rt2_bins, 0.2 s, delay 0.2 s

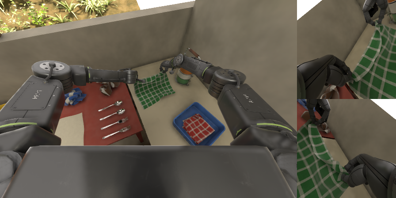R 693 -115 931, 12 6 -99, 68 73 12, 0, tips 14 36 102, 19 48 105, 5 46 104, -8 36 47, -18 35 43. L 607 95 931, 12 5 -99, -99 3 -12, 0, tips 14 -39 102, 20 -44 104, 6 -46 105, -9 -36 47, -18 -35 43. Base. Head 0 60. Camera 123 0 1495, 50 0 -87, 0 -100 0

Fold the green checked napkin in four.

0 128 128 128 128 128 128 254 128 128 128 128 128 128 128 128 128 128 128 128 128 128 128 128 128 128 128 128 128 254 128 128 128 128 128 128 128 128 128 128 128 128 128 128 128 128 128 128 128 128
